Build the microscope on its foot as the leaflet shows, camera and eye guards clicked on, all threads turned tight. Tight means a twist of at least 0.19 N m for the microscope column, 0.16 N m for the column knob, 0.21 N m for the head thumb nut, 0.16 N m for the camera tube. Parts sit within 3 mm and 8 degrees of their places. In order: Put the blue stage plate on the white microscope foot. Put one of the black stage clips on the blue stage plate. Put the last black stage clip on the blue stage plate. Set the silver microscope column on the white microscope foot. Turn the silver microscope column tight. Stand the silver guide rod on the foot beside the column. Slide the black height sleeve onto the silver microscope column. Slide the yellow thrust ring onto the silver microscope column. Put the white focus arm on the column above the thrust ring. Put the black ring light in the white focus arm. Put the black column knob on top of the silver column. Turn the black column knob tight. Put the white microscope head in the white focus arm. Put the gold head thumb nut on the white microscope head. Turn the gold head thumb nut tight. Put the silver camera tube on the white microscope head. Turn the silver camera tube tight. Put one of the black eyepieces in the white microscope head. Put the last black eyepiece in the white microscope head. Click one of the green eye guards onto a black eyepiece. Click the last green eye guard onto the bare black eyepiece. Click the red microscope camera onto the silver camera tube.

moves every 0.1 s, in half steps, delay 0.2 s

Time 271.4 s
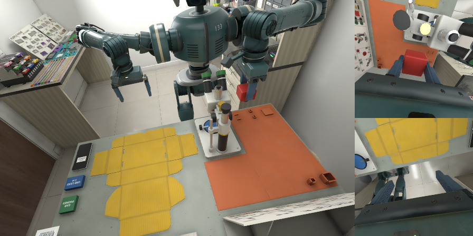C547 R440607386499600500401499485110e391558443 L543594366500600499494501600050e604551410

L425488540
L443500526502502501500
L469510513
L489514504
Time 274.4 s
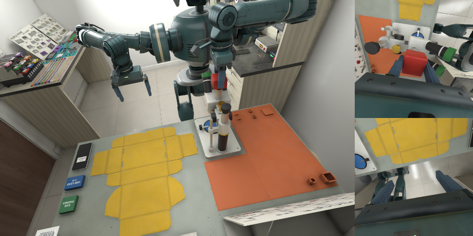C547 R440607387499600500401499485110e391558443 L525595379500600499496501600050e595550407

L500492500
L500490500
hold
hold
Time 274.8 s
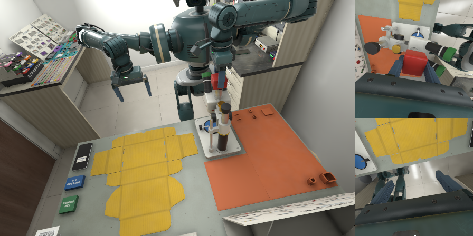C547 R440607386499600500401499485110e391558443 L525595379500600499497501600050e595550408

L497494500500498500500
L493496499500494500500
L490498500500490500500
L488498498500486500500
L486498499500486500500
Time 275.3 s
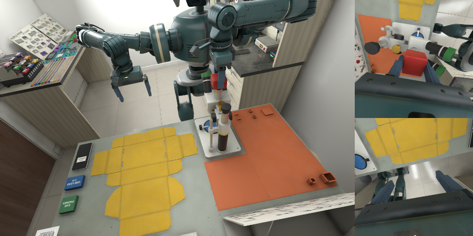C547 R440607386499600500401499485110e391558443 L524595379501600499493501600050e593549408

L487498497499486502500
L491498498
hold
hold
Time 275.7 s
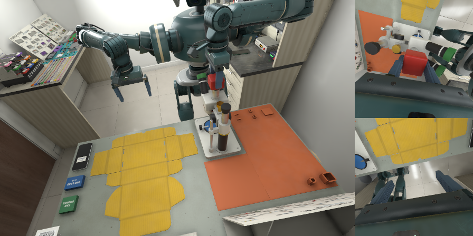C547 R440607386499600500401499485110e391558443 L522595378501600499485501599050e591549407

L500498500500500500514
hold
hold
L500502500
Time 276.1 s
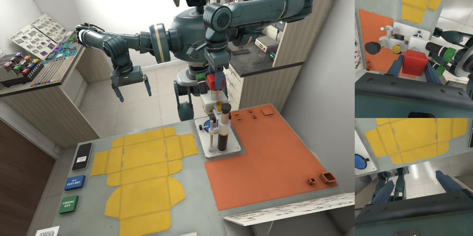C547 R440607386499600500401499485110e391558443 L522595378501600499484501599064e591548407

hold
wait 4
L502502501
hold
hold
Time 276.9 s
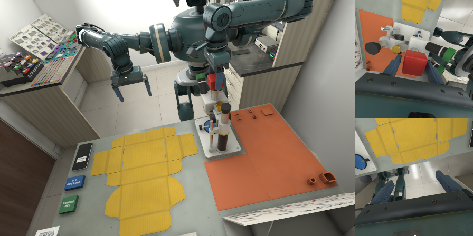C547 R440607386499600500401499485110e391558443 L522595378501600499484501599064e591549407

hold
L500478500
L502456501
L506446502
L518446507
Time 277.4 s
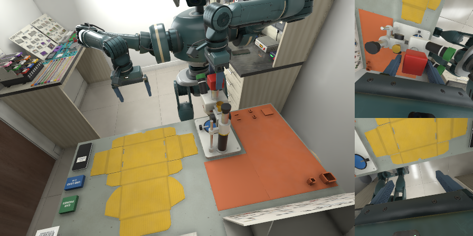C547 R440607386499600500401499485110e391558443 L522592378501600499484501599064e590547408

L549448516
L580452525
L593456531e579476545
L589458530e571470555
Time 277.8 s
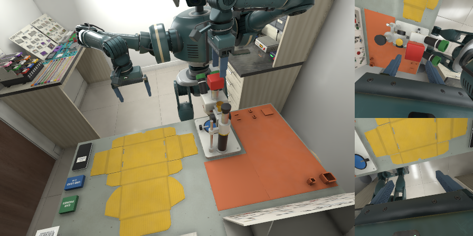C547 R440607386500600500401500485110e391558443 L529581381501600499484501599064e598543413

L568468524e553480545
L547478518e535486533
L525490507e516490518
hold
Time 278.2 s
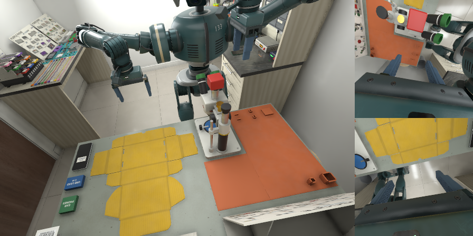C547 R440607386500600500401499485110e391558443 L548572387500600499484501599064e611538423

L500500500
hold
hold
hold
